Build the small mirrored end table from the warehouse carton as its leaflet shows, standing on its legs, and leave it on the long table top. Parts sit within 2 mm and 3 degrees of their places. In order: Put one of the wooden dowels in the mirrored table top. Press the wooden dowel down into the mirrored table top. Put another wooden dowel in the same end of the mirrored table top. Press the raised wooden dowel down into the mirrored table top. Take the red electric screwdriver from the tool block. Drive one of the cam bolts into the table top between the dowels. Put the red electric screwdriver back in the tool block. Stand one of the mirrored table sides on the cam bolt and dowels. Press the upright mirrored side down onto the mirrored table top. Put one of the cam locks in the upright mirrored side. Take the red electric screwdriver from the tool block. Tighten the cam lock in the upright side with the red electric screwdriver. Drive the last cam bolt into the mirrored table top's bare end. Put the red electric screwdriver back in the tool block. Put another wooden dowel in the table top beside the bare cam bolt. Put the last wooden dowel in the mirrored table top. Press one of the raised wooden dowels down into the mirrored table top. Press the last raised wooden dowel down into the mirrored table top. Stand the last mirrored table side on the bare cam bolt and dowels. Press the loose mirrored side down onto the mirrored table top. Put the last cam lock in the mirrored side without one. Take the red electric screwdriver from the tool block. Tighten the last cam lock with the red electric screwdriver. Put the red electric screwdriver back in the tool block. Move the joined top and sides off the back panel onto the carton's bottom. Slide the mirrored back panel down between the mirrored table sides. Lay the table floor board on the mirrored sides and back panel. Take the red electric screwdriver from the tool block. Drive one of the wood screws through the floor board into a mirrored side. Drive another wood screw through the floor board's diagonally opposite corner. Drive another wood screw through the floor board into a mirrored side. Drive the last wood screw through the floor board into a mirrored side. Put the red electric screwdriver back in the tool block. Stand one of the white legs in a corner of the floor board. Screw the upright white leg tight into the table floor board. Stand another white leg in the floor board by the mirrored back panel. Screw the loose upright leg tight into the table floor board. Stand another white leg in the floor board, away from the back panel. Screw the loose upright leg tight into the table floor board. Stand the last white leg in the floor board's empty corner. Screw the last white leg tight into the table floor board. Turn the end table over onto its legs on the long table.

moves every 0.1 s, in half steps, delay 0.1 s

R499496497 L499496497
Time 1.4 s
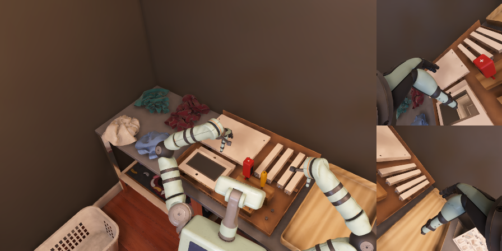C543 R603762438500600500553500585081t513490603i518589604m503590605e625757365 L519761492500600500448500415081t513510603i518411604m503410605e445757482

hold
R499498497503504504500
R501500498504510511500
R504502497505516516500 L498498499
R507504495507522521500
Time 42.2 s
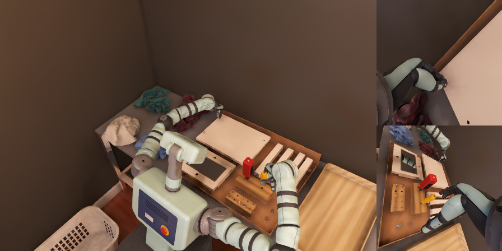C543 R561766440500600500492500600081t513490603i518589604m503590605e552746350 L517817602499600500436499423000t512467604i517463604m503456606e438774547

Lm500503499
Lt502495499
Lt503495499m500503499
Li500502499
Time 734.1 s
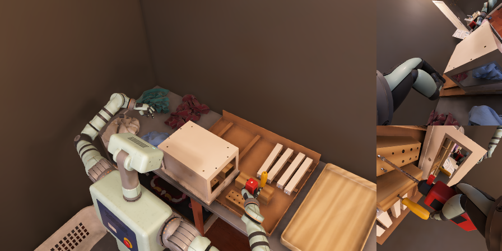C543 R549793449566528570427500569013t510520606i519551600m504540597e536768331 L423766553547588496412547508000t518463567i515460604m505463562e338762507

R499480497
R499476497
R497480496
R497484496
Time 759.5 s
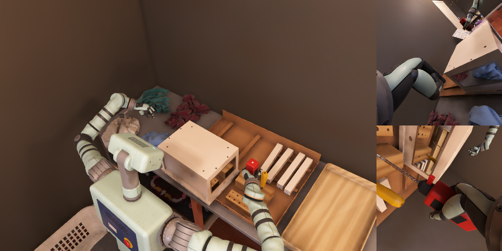C543 R549769461566528569428500569013t510520606i519551600m504540597e545747343 L423766553547588496412547508000t518463567i515460604m505463562e338762507

R460408549
R460408554502500501500
R458412557
R454418562
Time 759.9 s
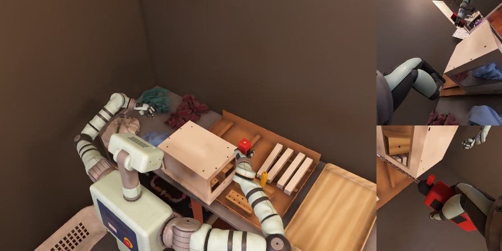C543 R540747475567529568429499570013t510520606i519551600m504540597e549739361 L423766553547588496412547508000t518463567i515460604m505463562e338762507

R450426565500502500500
R451438563
R455452558
R466478541502500501500
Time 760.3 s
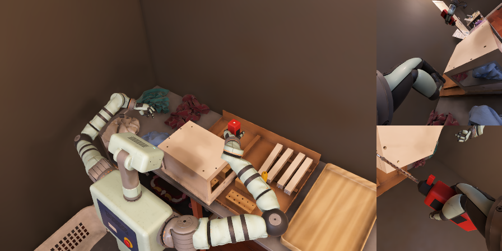C543 R530733489568529567430500571013t510520606i519551600m504540597e549735382 L423766553547588496412547508000t518463567i515460604m505463562e338761507

R480500522
R493510505
R499510497502500501500
R500506496
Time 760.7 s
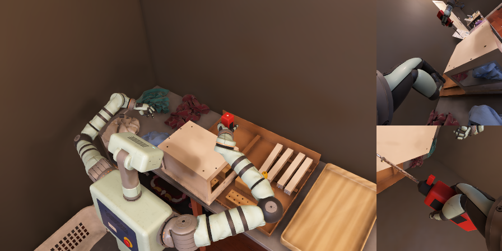C543 R527733494568529567430499571013t510520606i519551600m504540597e548736387 L423766553547588496412547508000t518463567i515460604m505463562e338761507

hold
hold
hold
hold
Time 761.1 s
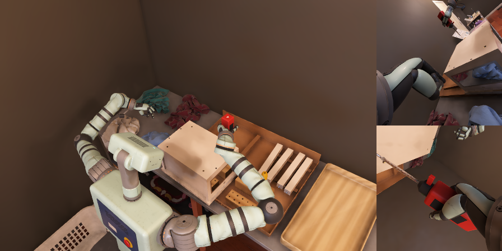C543 R527735494568528568430499571013t510520606i519551600m504540597e548737387 L423766553547588496412547508000t518463567i515460604m505463562e338762507

hold
hold
hold
R501496494
hold
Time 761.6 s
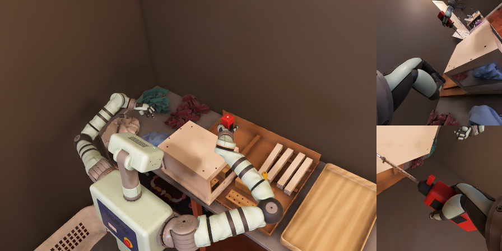C543 R527735494568528568430499571013t510520606i519551600m504540597e548737387 L423766553547588496412547508000t518463567i515460604m505463562e338762507

hold
hold
R502498496
R503500495
hold
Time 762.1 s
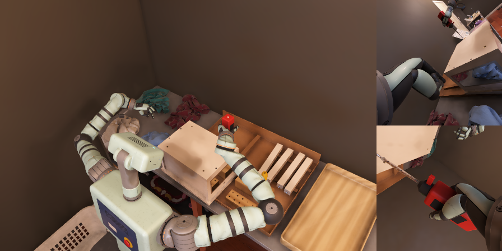C543 R527735494568528568430499571013t510520606i519551600m504540597e548737386 L423766553547588496412547508000t518463567i515460604m505463562e338762507

hold
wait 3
R499498497
R497500496
R497504496
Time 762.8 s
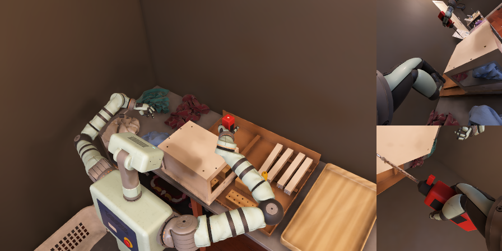C543 R527735494568528568430499571013t510520606i519551600m504540597e548738386 L423766553547588496412547508000t518463567i515460604m505463562e338762507

R500506496
R500508496
R500510496
R499512497
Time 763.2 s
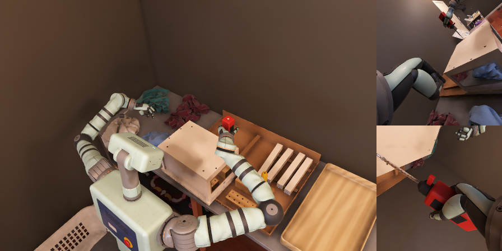C543 R527738494568528568430499571013t510520606i519551600m504540597e549739386 L423766553547588496412547508000t518463567i515460604m505463562e338762507

R499512497
R500508496
R500504496
hold
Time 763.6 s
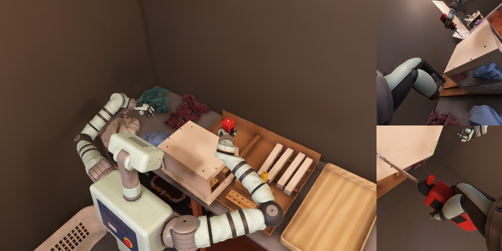C543 R527741494568528568430499571013t510520606i519551600m504540597e549741386 L423766553547588496412547508000t518463567i515460604m505463562e338762507

hold
hold
hold
hold
R500502496
